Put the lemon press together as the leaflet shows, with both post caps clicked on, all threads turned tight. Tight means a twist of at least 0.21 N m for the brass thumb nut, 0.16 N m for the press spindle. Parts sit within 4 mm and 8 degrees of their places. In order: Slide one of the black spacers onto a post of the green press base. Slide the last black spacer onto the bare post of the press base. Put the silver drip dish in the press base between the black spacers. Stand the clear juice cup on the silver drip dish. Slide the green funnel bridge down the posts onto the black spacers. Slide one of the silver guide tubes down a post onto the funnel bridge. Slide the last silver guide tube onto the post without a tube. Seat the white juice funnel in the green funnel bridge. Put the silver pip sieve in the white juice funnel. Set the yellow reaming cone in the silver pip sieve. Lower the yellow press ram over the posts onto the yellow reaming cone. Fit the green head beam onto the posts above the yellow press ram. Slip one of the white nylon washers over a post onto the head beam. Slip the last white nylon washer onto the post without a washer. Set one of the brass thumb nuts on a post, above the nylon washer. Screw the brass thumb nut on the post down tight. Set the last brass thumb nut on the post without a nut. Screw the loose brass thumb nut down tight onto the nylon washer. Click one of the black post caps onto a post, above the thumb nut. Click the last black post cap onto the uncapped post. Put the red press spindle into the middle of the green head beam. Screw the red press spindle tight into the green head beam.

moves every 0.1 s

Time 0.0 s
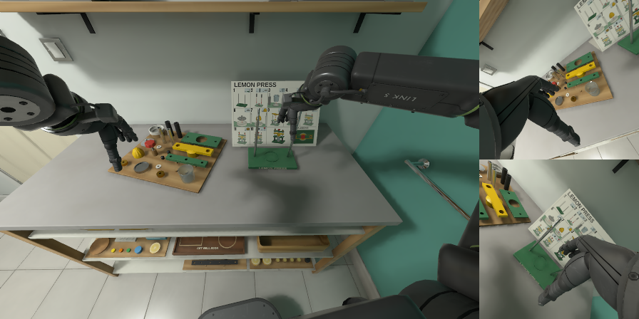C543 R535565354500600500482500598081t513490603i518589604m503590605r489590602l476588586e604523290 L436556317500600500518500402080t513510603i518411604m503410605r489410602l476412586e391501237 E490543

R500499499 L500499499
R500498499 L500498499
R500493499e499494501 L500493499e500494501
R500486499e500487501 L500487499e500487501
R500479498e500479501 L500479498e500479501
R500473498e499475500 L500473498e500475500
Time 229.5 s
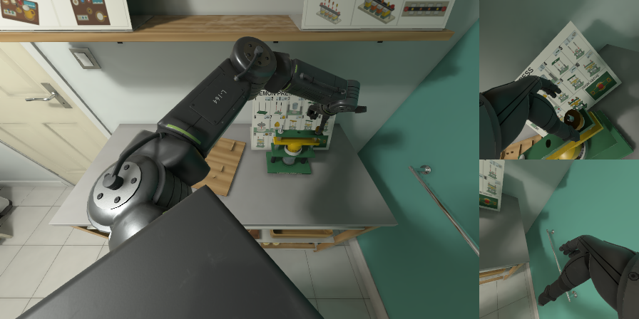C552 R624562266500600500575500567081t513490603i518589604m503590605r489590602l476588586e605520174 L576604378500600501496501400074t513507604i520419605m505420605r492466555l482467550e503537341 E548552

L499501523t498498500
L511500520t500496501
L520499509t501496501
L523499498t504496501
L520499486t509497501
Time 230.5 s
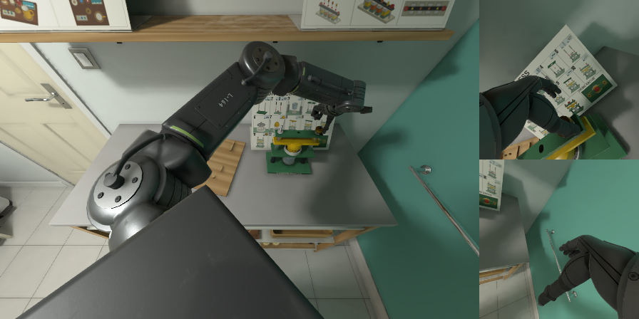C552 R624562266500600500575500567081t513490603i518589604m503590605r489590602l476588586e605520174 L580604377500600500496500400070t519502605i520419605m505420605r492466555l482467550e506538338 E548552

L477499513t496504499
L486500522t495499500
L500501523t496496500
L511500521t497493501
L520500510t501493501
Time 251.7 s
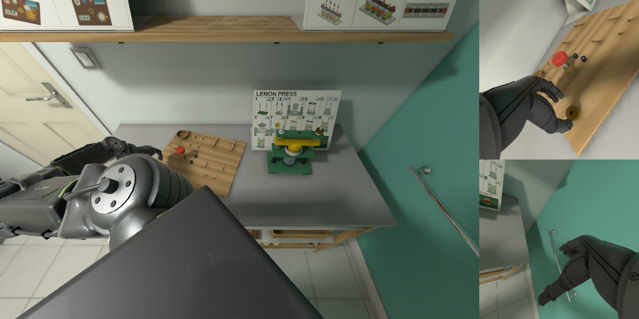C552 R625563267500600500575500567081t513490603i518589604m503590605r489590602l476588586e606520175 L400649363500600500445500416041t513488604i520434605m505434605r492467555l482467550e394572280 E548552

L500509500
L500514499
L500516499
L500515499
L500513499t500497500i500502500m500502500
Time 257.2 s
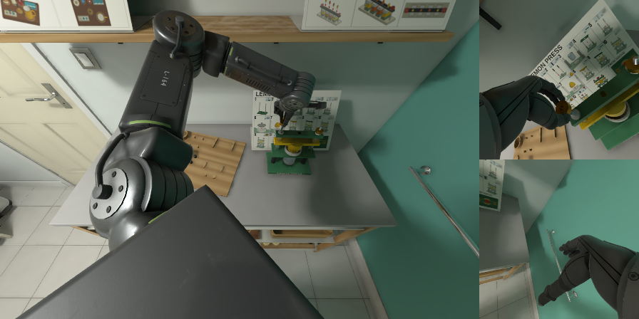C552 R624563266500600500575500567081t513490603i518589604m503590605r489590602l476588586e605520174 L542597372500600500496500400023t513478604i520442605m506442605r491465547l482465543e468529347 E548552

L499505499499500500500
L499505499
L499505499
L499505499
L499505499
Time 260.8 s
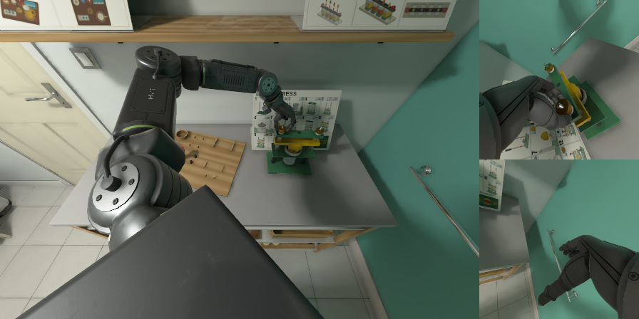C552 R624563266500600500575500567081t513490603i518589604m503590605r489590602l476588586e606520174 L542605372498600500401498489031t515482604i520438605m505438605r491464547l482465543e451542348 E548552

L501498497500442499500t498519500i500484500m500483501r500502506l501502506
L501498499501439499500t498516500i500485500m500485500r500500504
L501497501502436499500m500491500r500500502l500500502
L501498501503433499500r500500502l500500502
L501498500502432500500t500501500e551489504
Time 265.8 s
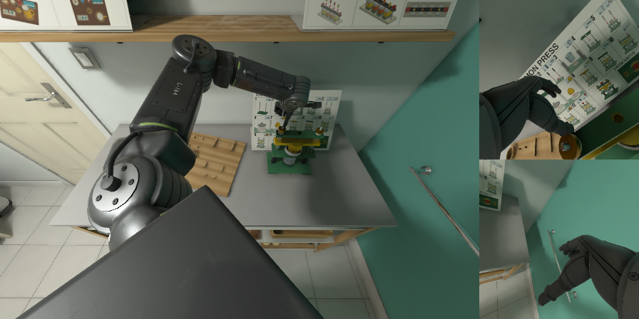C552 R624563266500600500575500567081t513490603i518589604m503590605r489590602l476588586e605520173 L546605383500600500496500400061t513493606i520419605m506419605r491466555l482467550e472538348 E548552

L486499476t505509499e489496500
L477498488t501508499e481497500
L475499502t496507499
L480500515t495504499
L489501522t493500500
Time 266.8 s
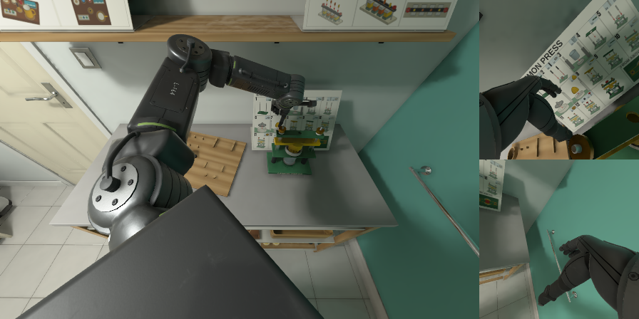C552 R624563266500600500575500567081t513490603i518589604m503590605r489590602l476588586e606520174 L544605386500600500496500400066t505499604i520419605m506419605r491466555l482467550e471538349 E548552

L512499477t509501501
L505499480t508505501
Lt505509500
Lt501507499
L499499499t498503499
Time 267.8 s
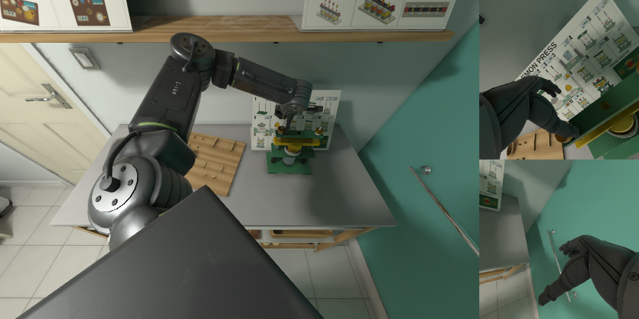C552 R624563266500600500575500567081t513490603i518589604m503590605r489590602l476588586e605520174 L544605379500600500496500400070t516502605i520419605m506419605r491466555l482467550e470537349 E548552

L475500502t496500500
L480500514t494499500
L488500522t494496500
L501500524t495493501
L513500520t499492501
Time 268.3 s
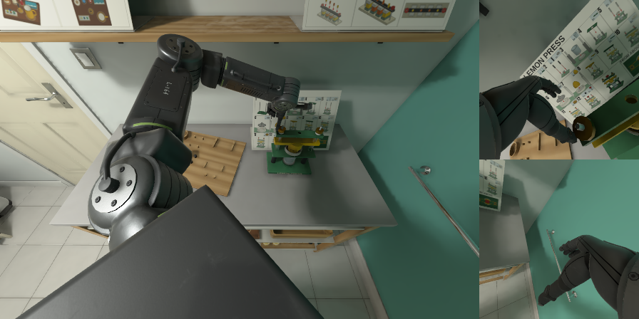C552 R624562266500600500575500567081t513490603i518589604m503590605r489590602l476588586e606520174 L538605385500600500496500400072t509504604i520419605m506419605r491466555l482467550e466538349 E548552

L521500508t501495501
L523499496t503498500
L517499484t503501500e518495498
L508498477t503503500e509496499
L496499475t503506500e497497500
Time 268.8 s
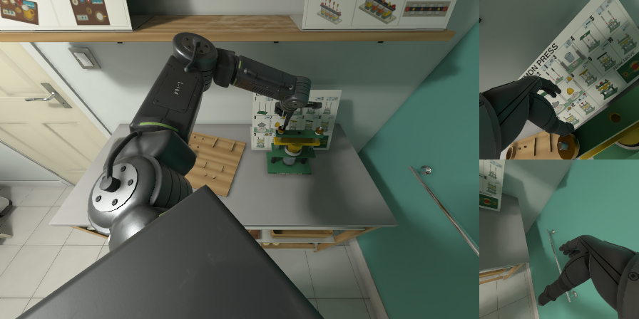C552 R624563266500600500575500567081t513490603i518589604m503590605r489590602l476588586e605520173 L546605383500600500496500400061t512494605i520419605m506419605r491466555l482467550e472537349 E548552

L485500478t501510499e487500501
L477500489t497510499e480499500
L474500501t495508498
L479499514t493504499
L488500522t493499500
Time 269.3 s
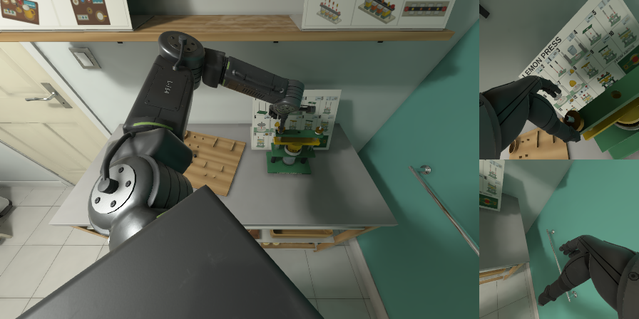C552 R624562266500600500575500567081t513490603i518589604m503590605r489590602l476588586e605520174 L539605380500600500496500400076t514508603i520419605m506419605r491466555l482467550e465537349 E548552

L501500523t496497500
L513500519t499495501
L521500508t501495501
L524499496t504496501
L519499483t508498501
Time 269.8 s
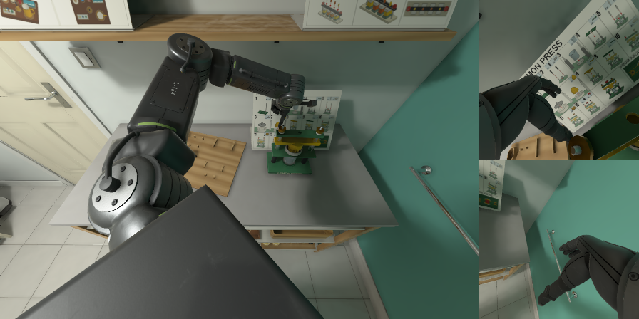C552 R624562266500600500575500567081t513490603i518589604m503590605r489590602l476588586e606520174 L544605387500600500496500400067t504499604i520419605m506419605r491466555l482467550e471538349 E548552

L510499475t510502501e510496499
L497499474t508506500e498496500
L485499477t504511499e488495500
L477499488t500510499e480500501
L474499500t496509499e479500500
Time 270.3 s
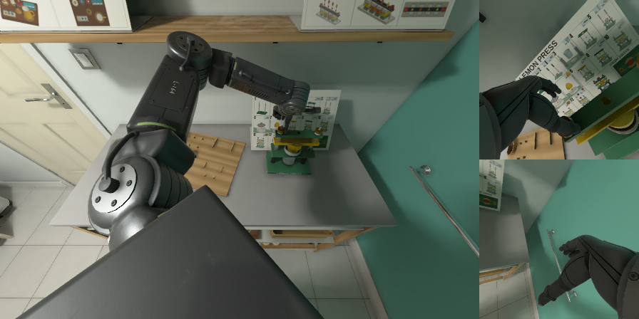C552 R624563266500600500575500567081t513490603i518589604m503590605r489590602l476588586e605520174 L542605378500600501496501400070t520502605i520419605m506419605r491466555l482467550e468537349 E548552

L479500513t493505499
L488500522t493501499
L502500524t495497500
L514500519t498495501
L522500508t501494501
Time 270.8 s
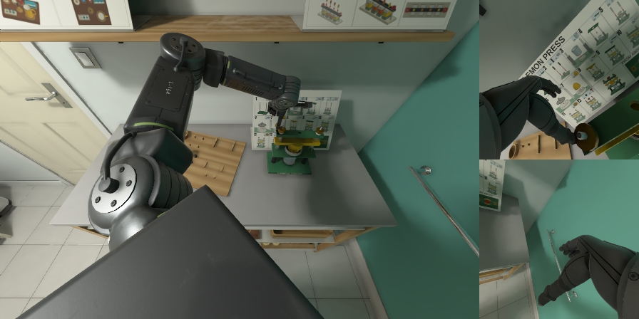C552 R624562266500600500575500567081t513490603i518589604m503590605r489590602l476588586e606520174 L539605385500600500496500400075t509507603i520419605m506419605r491466555l482467550e468537349 E548552

L524499496t504495501
L519499484t509496502
L511499476t513501501
L499499473t511506500
L487499476500500500500t507511499
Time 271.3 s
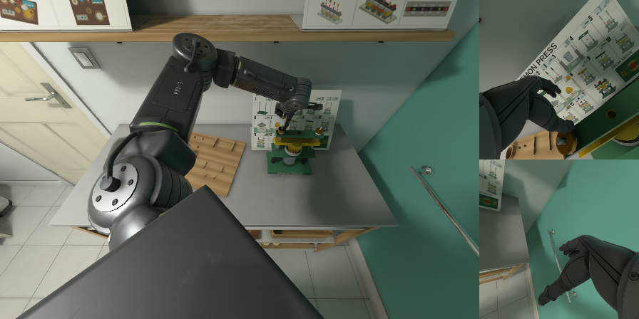C552 R624563266500600500575500567081t513490603i518589604m503590605r489590602l476588586e605520173 L546605382500600500496500400058t513490605i520419605m506419605r491466555l482467550e472537348 E548552

L477499487t502512499e481496500
L474499500t498509499e479498500
L477500509t495505499
L484500510t494499500i500503500m500503500
L501500491t495496501i500509500m500509500
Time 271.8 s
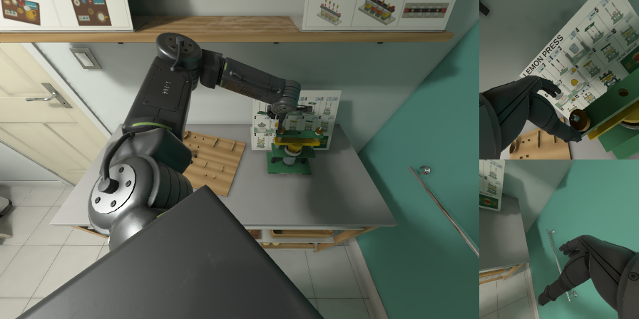C552 R624563266500600500575500567081t513490603i518589604m503590605r489590602l476588586e606520174 L537606381500600500496500400075t516507604i520420605m506420605r491466555l482467550e464537349 E548552

L516499470i500512500m500512500
L517499468i500512500m500512500
Li500512500m500512500
L502499493i500512500m500512500
Lt500496501i500501500m500501500
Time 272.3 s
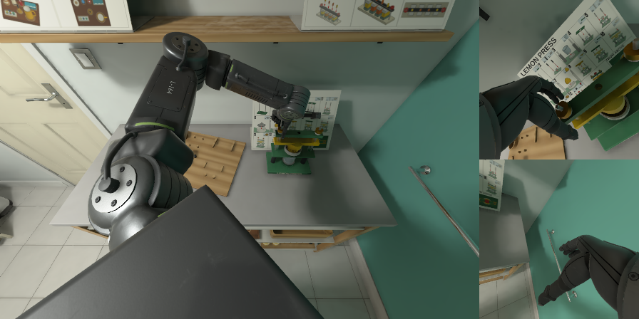C552 R624563266500600500575500567081t513490603i518589604m503590605r489590602l476588586e605520174 L541605373500600500496500400053t513504605i520438605m505438605r491466555l482467550e468537349 E548552

Lt500489500i500501499m500501499r500500499l500500499
Lt500496500i500503500m500504500r500501500l500500501
Lt500494499m500505500
Lt500492499r500500501
Lt500490500i500502500m500502500
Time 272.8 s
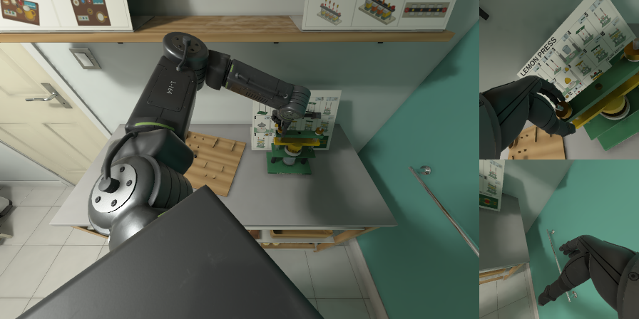C552 R624563266500600500575500567081t513490603i518589604m503590605r489590602l476588586e605520174 L542605372500600500496500400038t513494605i520443605m505443605r492467555l482467550e468537349 E548552

Lt500488500m500501500
Lt500490500
Lt500494499i500503499m500503499r500500499l501500499
Lt501490498i499506498m500506498r500500497l501500498
L500499499500502500500t501484496i499512497m499511497
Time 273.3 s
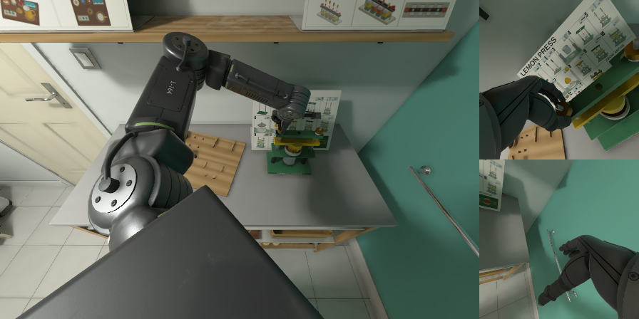C552 R624563266500600500575500567081t513490603i518589604m503590605r489590602l476588586e605520174 L542606372500600500496500400024t513481604i520445605m506445605r492466554l482467549e468537349 E548552

L500499499500510500500t502473491i498517495m499515494l500500498e494499500
L500499499500519500500t503467486i497519493m499518492r500500498l500500498
L499499499500526499500t503466486r500500498
L499499498500529499500t502465485i497520493m499518492r500500498l501500498
L499499498500529499500r500500498
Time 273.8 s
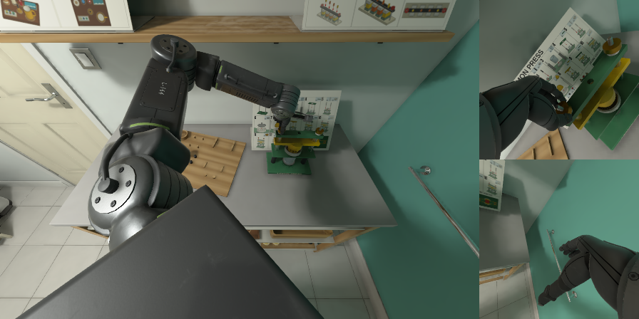C552 R624563266500600500575500567081t513490603i518589604m503590605r489590602l476588586e605520174 L542606372500600500464500407018t516479604i523448605m501448605r492466551l483467546e461538349 E548552

L500499499500529500500i496520492r500500498l500499498
L498499500500529500500t499467485i493515493m505518490r500500498l500500498
L498499501500529500500
L497499501500529499500t497469486i496518492m505520489r500499498l500499498
L498499501500529499500t495470486l500499499
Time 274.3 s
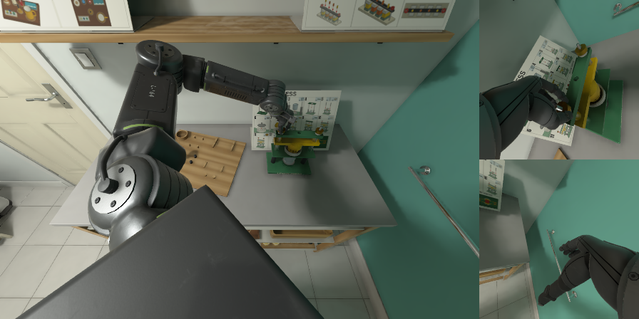C552 R624563266500600500575500567081t513490603i518589604m503590605r489590602l476588586e606520174 L542606372500600500428500431016t519477604i524450605m502448605r492466548l482466544e453540348 E548552

L499499500500529499500t493471487i493516493m503519490
L499499500500529500500t492473489i493515494m502517492r500499499l500499499
L499499500500529500500t491475490i494514494m501516492
L499499500500528499500t490476490i495514494m500516492
L497499502500523499500t490477491i498512495m498516493r499499499
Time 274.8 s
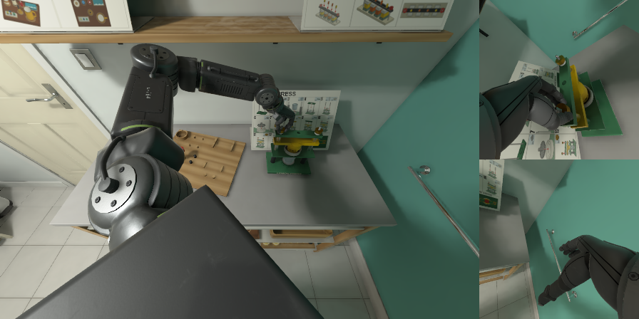C552 R624563266500600500575500567081t513490603i518589604m503590605r489590602l476588586e605520175 L542606372500600500405500468017t518478604i519451605m506447605r492465547l482465543e449541348 E548552

L497499503500516499500
L497499503500512500500t490471487i498514493m498518491
L497499502500510500500t490468485i497516493
L497499502500510500500i497516493m499519490
L497499503500511500500t492468485m502521487
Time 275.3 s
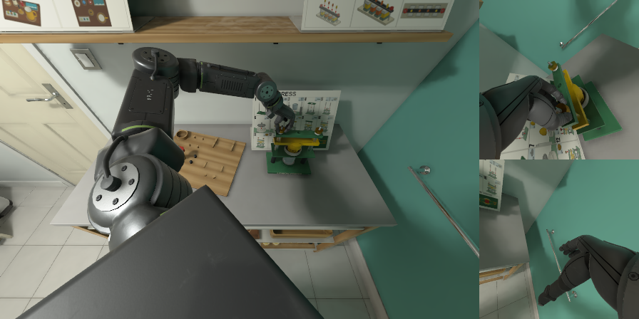C552 R624563266500600500575500567081t513490603i518589604m503590605r489590602l476588586e605520175 L542606372500600500401500485017t517478604i521450605m504447606r491464547l482465543e450543349 E548552

L497499503500517500500i497516493m502522488
L498499502500522500500t491468485m498519490
L498500500500496500500
hold
Lm497518491
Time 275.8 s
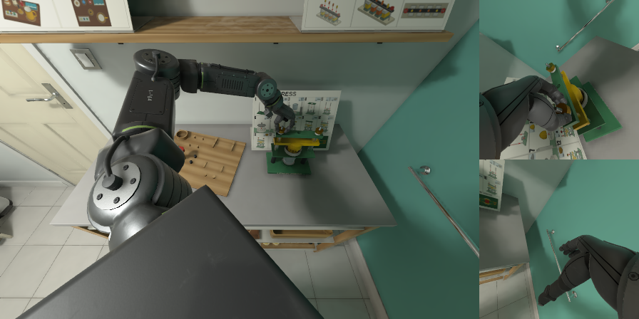C552 R624563266500600500575500567081t513490603i518589604m503590605r489590602l476588586e605520174 L542606372500600500401500489018t515480604i521451605m508446606r491464547l482465543e450544349 E548552

hold
Lt493468486i496514494
L498499502500500500500t496480494i498509497m496511496
Lt499496499i500502499m499502499
L498498502t500501500i501499500m501499500
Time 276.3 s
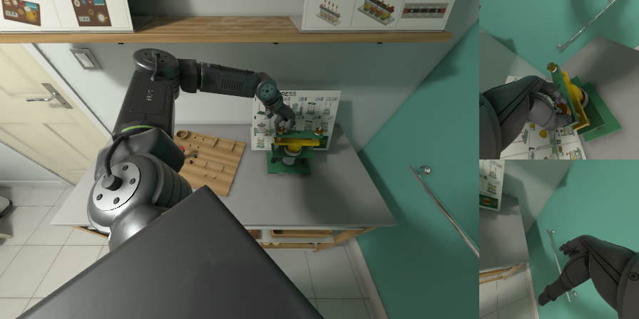C552 R624563266500600500575500567081t513490603i518589604m503590605r489590602l476588586e605520174 L542606372500600500401500488020t515481604i521450605m509445606r491464547l482465543e450544348 E548552

Lt500501500i500499500m501499500
L498499501t499502500i500498500m501498500
Lt499502500
L498494499500499500500t498506500i500490500m500492499r500500501l500501502
L499481499500497500500t498507500i500485499m498491499r500501503l500501503
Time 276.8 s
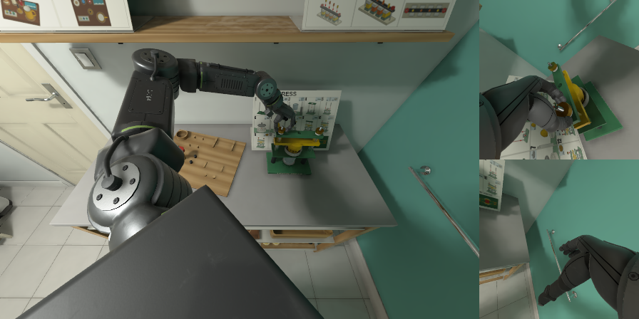C552 R624563266500600500575500567081t513490603i518589604m503590605r489590602l476588586e605520174 L542604372500600500401501488032t514486604i521443605m510439606r491464547l481465543e450543348 E548552

L501468499500492500500t499504500i499486499m497493499r500502506l501502504
L504459499500486500500t499500500i499494500m497497500l501501504
L509457498500481500500t499498500i499501500m497500500r500500503l500500503e504479498
L513460498500478500500r500500502l500500502
L516465498500478500500i500502500
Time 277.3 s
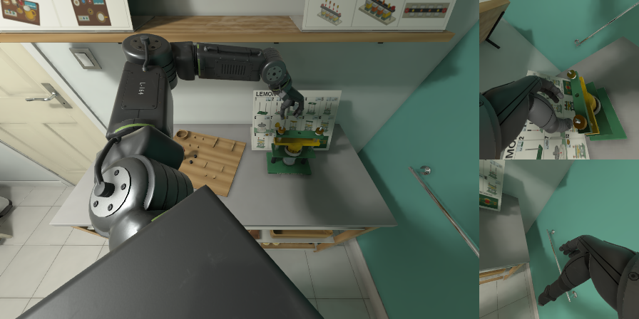C552 R624563266500600500575500567081t513490603i518589604m503590605r489590602l476588586e606520174 L546588372500600500407500464039t512487604i520435605m506435605r491466553l482467548e450537347 E548552

L520470499500477500500r500500502l500500501
L522474499500477500500
L524478499500477500500r500500502l501500501
L526482499500477500500
L528487498501477500500
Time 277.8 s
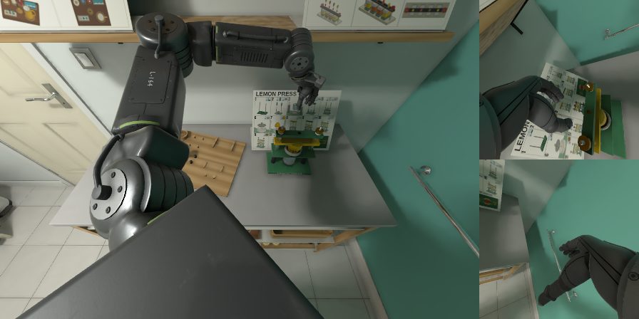C552 R624563266500600500575500567081t513490603i518589604m503590605r489590602l476588586e605520174 L556578372500600500425500434039t512487604i520435605m506435605r491466556l482467550e461529347 E548552

L529492498501477500500e543485496
L530497498501478500500e545487494
L530503498500478499500e547491493
L529509499500477499500
L527515499501477500500
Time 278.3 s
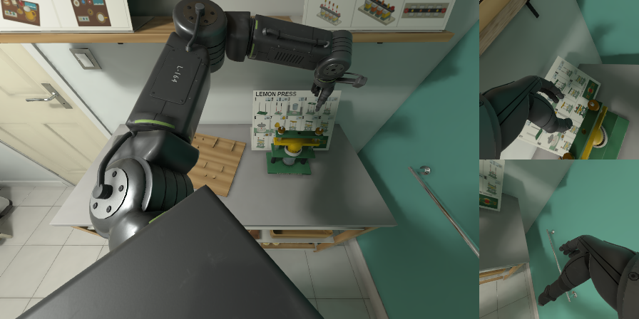C552 R624563266500600500575500567081t513490603i518589604m503590605r489590602l476588586e605520174 L569579371500600499453500412039t512487604i520435605m506435605r491466556l482467550e480524345 E548552

L524521499501477500500
L521526498501478500500
L516532499501477500500
L512537499500478500500e536518489
L507543499500481499500
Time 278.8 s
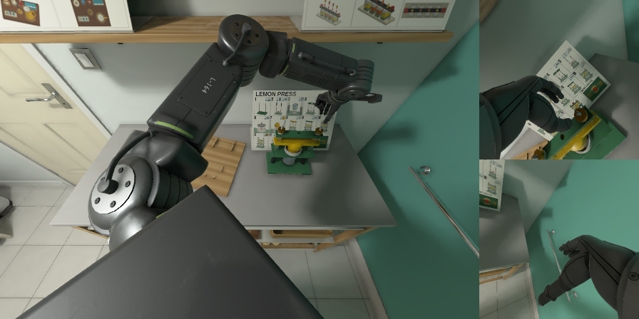C552 R624563266500600500575500567081t513490603i518589604m503590605r489590602l476588586e605520174 L578592371500600500486500401039t512487604i520435605m506435605r491466556l482467550e498529340 E548552

L503544499500485499500
L501539499
L499529499501496500500
L498516499
hold
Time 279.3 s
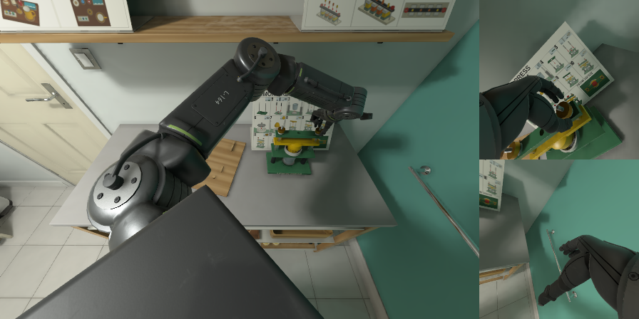C552 R624563266500600500575500567081t513490603i518589604m503590605r489590602l476588586e605520174 L579606371500600500496500400039t512487604i520435605m506435605r491466556l482467550e505537339 E548552

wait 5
L498499501
hold
hold
hold
Lt500496500i500504500m500504500
